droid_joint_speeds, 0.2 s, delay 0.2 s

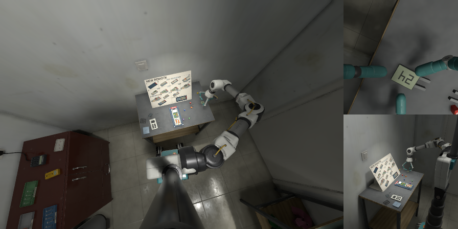R joints 87 61 -114 71 -73 65 91, 541 -412 -2, -5 14 -99, -5 99 14, 44, tips 0 -28 167, 25 15 167, -24 14 168. Torso joints 394. Base. Camera 47 -19 1073, 36 -4 -93, -14 -99 -1

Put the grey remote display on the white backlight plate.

[-0.01, 0.00, 0.00, 0.01, -0.01, -0.01, 0.01, 0.75, 0.000, 0.000, 0.000, 0.000, 0.000, 0.000, 0.000, 0.000, 0.000, 0.000, 0.000, 0.000, 0.00]
